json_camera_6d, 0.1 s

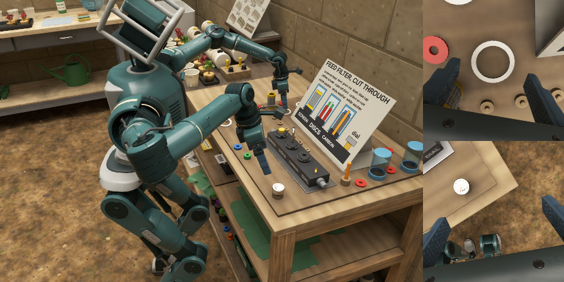R 150 45 995, 38 78 50, -2 55 -83, 110. L 337 -180 1632, 21 82 54, -6 56 -83, 77. Base. Camera 834, -4 -83 -55
{"right": {"position": [0.150, 0.045, 0.995], "rotation": [0.924, -0.305, -0.229, -0.024, 0.553, -0.833], "gripper": 0.110}, "left": {"position": [0.337, -0.180, 1.632], "rotation": [0.976, -0.140, -0.169, -0.063, 0.559, -0.827], "gripper": 0.077}, "base": [0.000, 0.000, 0.000]}

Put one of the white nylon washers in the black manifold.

{"right": {"position": [0.150, 0.045, 0.996], "rotation": [0.924, -0.305, -0.229, -0.024, 0.553, -0.833], "gripper": 0.110}, "left": {"position": [0.342, -0.164, 1.642], "rotation": [0.975, -0.141, -0.170, -0.063, 0.559, -0.827], "gripper": 0.077}, "base": [0.000, 0.000, 0.000]}
